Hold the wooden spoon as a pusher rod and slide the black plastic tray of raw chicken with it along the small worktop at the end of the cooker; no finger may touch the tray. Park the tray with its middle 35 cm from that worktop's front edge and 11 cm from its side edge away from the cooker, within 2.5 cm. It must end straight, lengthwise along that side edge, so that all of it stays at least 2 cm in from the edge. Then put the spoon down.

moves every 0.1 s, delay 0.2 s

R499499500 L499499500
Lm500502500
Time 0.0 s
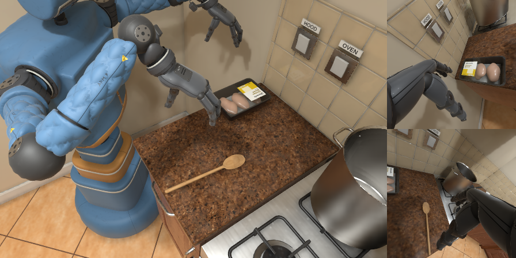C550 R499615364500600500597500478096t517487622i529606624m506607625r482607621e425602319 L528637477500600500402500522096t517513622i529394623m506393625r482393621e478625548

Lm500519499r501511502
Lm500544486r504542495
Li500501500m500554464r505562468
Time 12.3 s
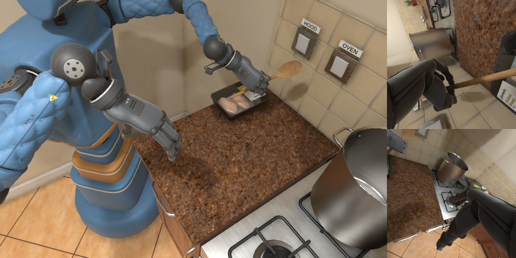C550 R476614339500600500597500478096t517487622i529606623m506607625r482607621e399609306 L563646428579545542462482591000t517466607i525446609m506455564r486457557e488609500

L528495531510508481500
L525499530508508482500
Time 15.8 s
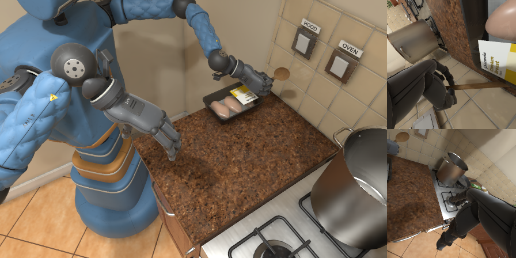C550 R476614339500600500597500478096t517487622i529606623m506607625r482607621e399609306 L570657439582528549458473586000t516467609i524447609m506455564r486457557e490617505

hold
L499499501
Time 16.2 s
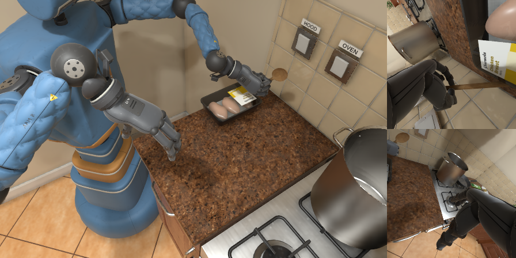C550 R476614339500600500597500478096t517487622i529606623m506607625r482607621e399609306 L568657439582528549458473586000t517467608i524447609m506455564r486457557e490617505

hold
L493498498
L487498494
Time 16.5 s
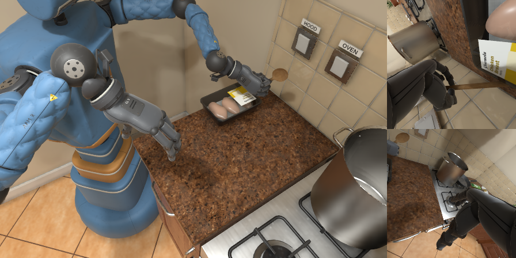C550 R476614339500600500597500478096t517487622i529606623m506607625r482607621e399609306 L568657438582528549458473586000t517467608i524447609m506455564r486457557e490617505

L484498491
L483498490t504488493e500497490
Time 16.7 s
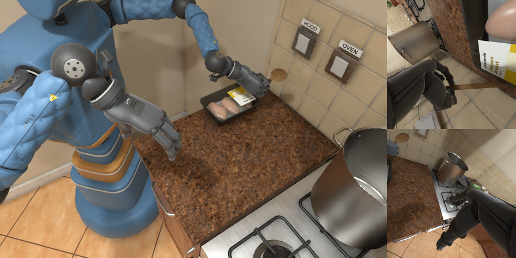C550 R476614339500600500597500478096t517487622i529606623m506607625r482607621e399609306 L567657438582528550457473586000t516467609i524447609m506455564r486457557e490617505

L483499490
L484499491
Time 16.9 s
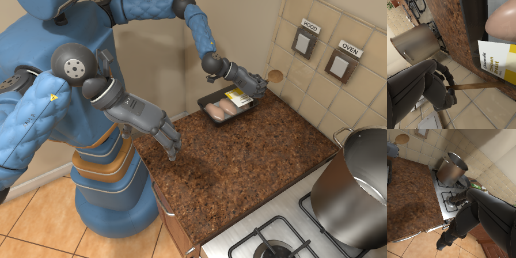C550 R476614339500600500597500478096t517487622i529606623m506607625r482607621e399609306 L564657436582528549457473586000t516467609i524447609m506455564r486457557e490616504

L485499492
L486499493
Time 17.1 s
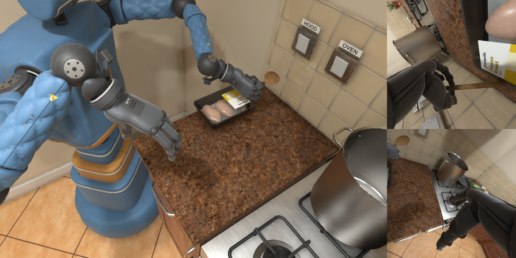C550 R476614339500600500597500478096t517487622i529606623m506607625r482607621e399609306 L561657434582528549458473586000t516467608i524447609m506455564r486457557e489615503

L490499496
hold
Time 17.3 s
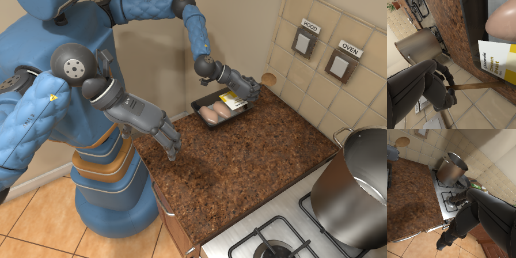C550 R476614339500600500597500478096t517487622i529606623m506607625r482607621e399609306 L558657432582528549458473586000t516467608i524447609m506455564r486457557e489615501

hold
hold
